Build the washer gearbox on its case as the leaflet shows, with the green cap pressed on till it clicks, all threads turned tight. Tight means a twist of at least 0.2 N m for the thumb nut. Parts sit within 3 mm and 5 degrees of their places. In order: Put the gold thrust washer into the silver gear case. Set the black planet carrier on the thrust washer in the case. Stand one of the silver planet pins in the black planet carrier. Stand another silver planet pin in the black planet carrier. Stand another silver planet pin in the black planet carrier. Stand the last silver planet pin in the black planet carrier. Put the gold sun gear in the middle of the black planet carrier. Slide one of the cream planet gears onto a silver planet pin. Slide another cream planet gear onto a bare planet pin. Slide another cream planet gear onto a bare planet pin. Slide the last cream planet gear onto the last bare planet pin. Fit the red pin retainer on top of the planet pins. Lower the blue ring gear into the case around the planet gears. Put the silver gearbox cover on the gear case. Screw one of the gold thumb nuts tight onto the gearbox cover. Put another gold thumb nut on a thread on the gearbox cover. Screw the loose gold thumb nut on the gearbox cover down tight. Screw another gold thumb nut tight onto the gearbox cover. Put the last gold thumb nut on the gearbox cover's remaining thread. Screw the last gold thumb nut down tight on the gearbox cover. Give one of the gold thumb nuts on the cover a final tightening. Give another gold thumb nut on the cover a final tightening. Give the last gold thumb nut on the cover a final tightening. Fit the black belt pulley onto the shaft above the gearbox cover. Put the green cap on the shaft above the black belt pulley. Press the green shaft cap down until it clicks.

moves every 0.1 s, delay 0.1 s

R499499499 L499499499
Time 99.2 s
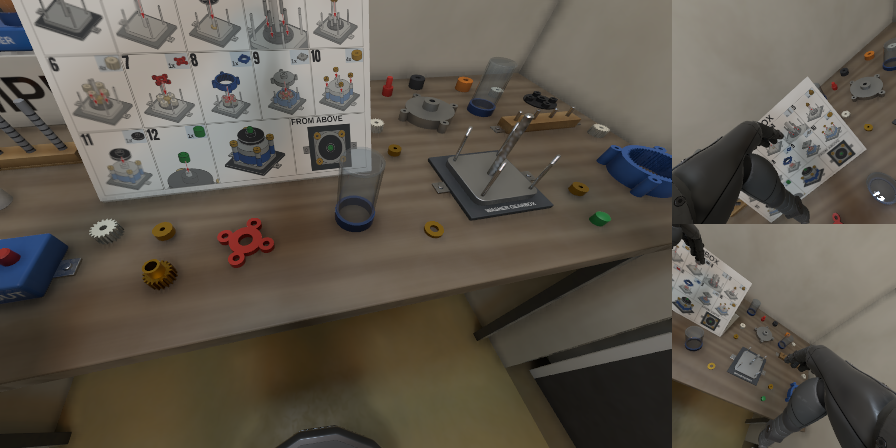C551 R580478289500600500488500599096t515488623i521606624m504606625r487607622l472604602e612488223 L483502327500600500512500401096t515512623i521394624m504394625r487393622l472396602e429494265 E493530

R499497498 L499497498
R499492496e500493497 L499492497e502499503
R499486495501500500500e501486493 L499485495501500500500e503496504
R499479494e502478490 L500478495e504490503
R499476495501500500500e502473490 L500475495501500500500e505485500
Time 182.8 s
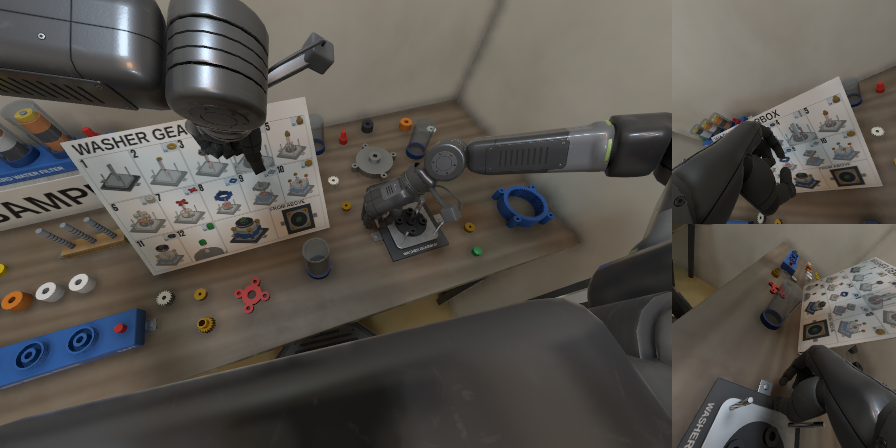C560 R526636330500600500401500488005t515533624i515562625m507543574r490540566l479539559e613552310 L466578325501600500561500421006t517468606i518438608m506456575r490460566l478461559e405516290 E488559

R497504509501510500500
R497505503
R495505499500501500500
R493504497
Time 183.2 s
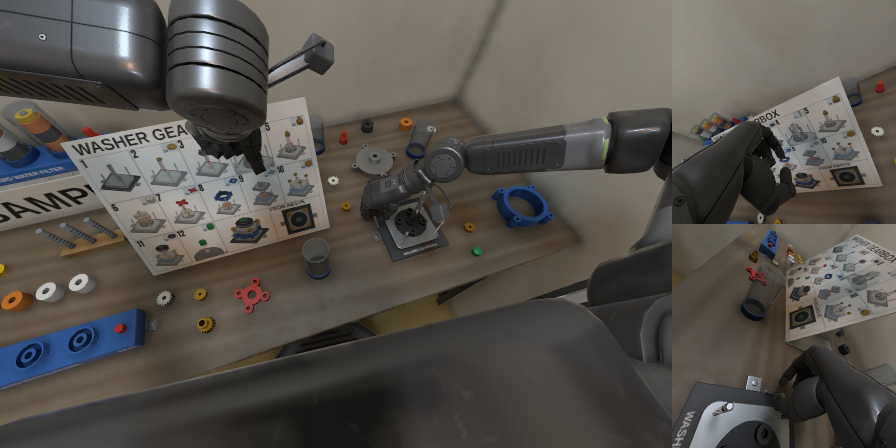C560 R525637334500600500400500502005t515533624i515562625m507543574r490540566l479539559e612552311 L466578325501600500561500421006t517468606i518438608m506456575r490460566l478461559e405516290 E488559

R491502497500498500500
R490502496500496500500
R490503496500493500500
R489505495500491500500t500502500
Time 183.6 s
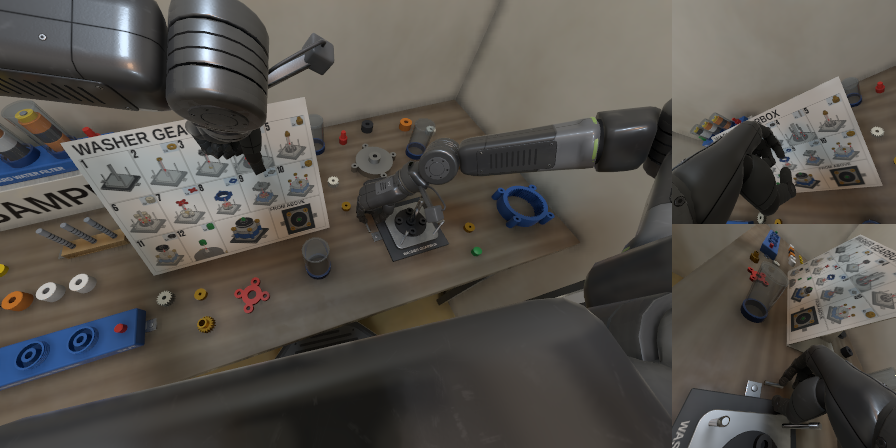C560 R523638334500600500400500501006t515531624i515562625m507543574r490540566l479539559e609552313 L466578325501600500561500421006t517468606i518438608m506456575r490460566l478461559e405516290 E488559

R489506494500490500500t500504500
R490504494500489500500t500501500
R490500495500489500500i500499500
R490498495500489500500
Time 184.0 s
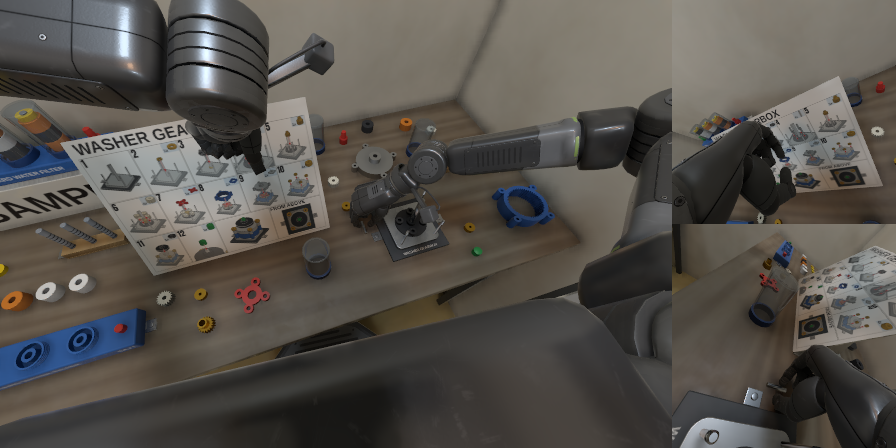C560 R519640332500600500401500488004t515533624i515562625m507543574r490540566l479539559e606554316 L466578325501600500561500421006t517468606i518438608m506456575r490460566l478461559e405516289 E488559

R489499494500491500500i500500501e490500508 L499499498
R489499495500494500500i500501500
R490499496500497500500
R492499497i500501500
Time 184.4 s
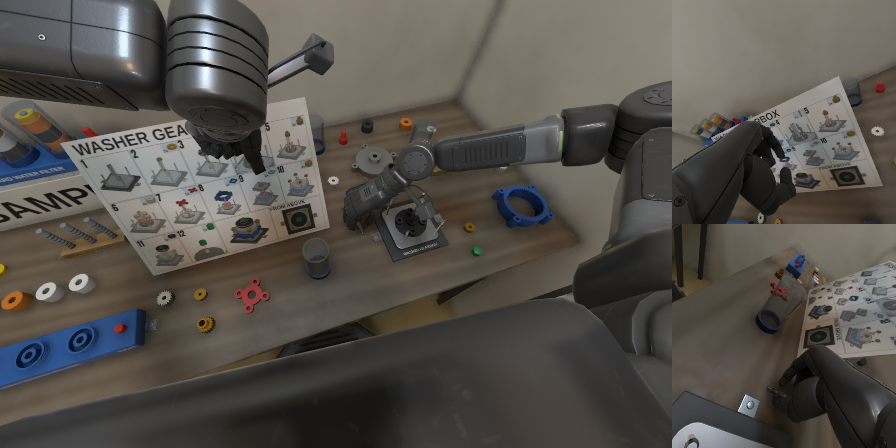C560 R515640330500600500403500476004t515533624i515561626m507543574r490540566l479539559e602555319 L466578324501600500561500421006t517468606i518438608m506456575r490460566l478461559e405516289 E488559

R495498497
R497498498
R498496498
R499493499
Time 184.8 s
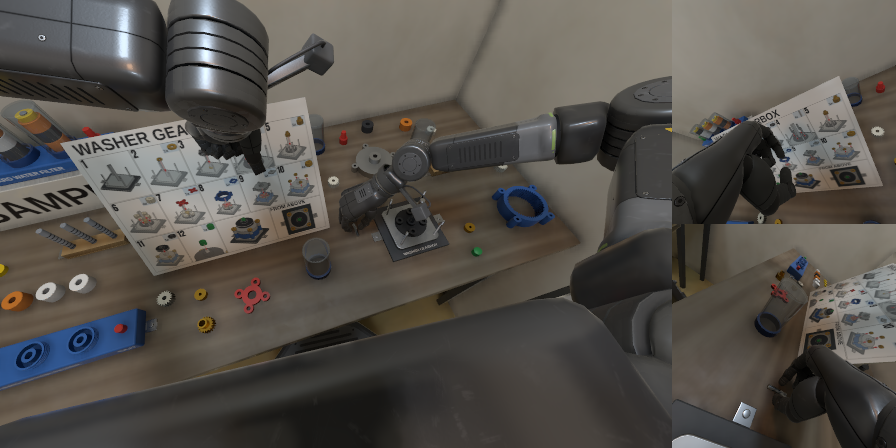C560 R513640330500600500403500475005t515533624i516562626m507543574r490540566l479539559e601555320 L466578324501600500561500421006t517468606i518438608m506456575r490460566l478461559e405516289 E488559

R499489499
R500488499
R500487499
R500487499
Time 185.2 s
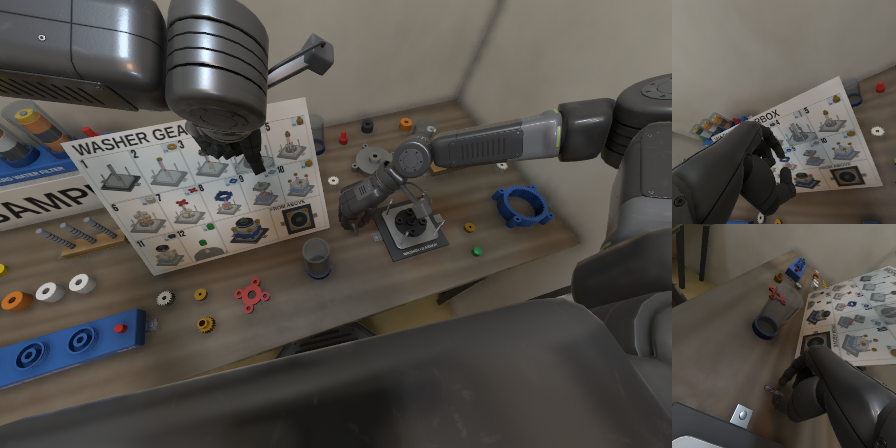C560 R513637330500600500403500475005t515533624i516562626m507543574r490540566l479539559e601554319 L466578324501600500561500421006t517468606i518438608m506456575r490460566l478461559e405516289 E488559

R499491499
hold
hold
R500499499
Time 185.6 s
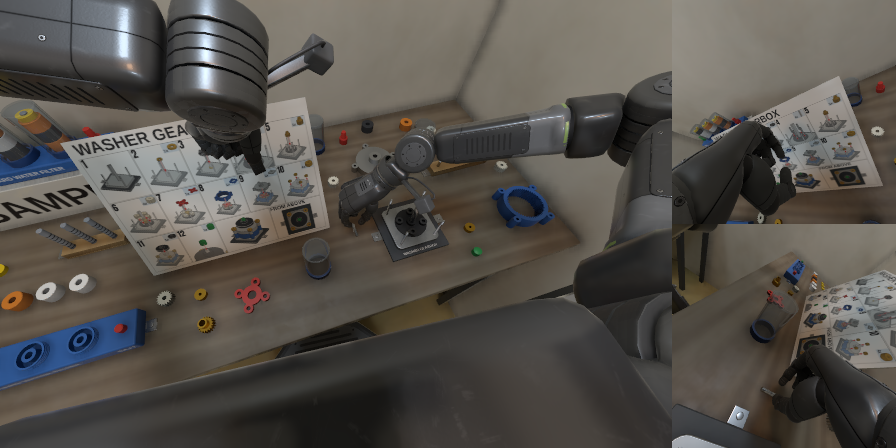C560 R512634330500600500403500475005t515533624i516562626m507543574r490540566l479539559e602552319 L466578324501600500561500421006t517468606i518438608m506456575r490460566l478461559e405516289 E488559

hold
hold
R500499499
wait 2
R500499499t500498500i500502500
Rt500489502i499513502
Rt500474503i499529502
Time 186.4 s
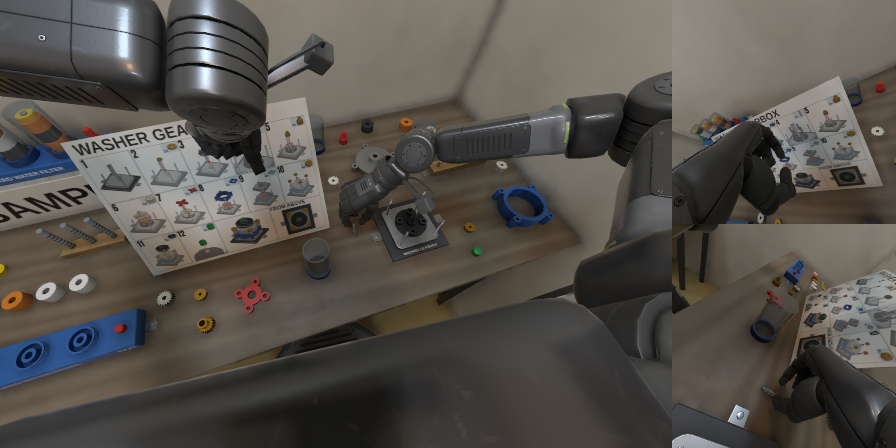C560 R513634330500600500403500475007t515532624i516564626m507543574r490540566l479539559e602552319 L466578324501600500561500421006t517468606i518438608m506456575r490460566l478461559e405516289 E488559

Rt500463500i500537498
Rt501467496i501529495
hold
Ri500505498
